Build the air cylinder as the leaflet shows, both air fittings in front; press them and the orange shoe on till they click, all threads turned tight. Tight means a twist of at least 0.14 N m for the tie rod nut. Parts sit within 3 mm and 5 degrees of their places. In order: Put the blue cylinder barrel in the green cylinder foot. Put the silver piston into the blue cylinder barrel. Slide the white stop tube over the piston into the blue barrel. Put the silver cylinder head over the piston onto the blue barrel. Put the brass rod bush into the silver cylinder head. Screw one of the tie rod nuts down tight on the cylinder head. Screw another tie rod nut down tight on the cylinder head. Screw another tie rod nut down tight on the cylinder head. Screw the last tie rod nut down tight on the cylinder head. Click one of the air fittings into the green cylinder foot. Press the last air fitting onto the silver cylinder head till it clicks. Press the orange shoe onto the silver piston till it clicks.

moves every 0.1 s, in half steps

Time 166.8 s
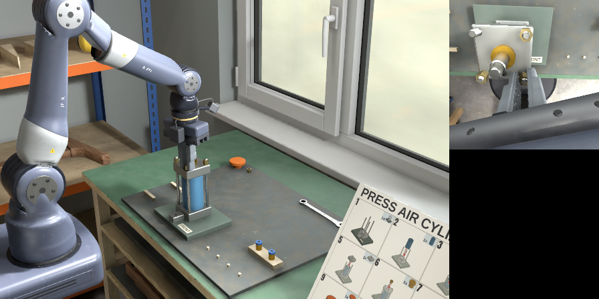C524 R471660586501600500576500435012e414553547

R501498498500522500500
hold
hold
R501498498500500500510
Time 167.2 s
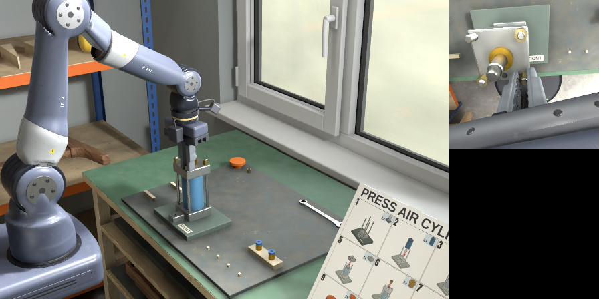C524 R471660586501600500573500432012e414553547

R501498498500500500508
hold
hold
R498500499500492500500
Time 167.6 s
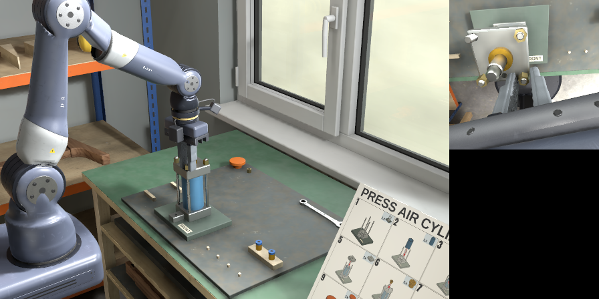C524 R471660586501600500574499433020e414552547

R498500499500452500500
R499500497500408500500
R499500497500390500500
R501498498500386500500
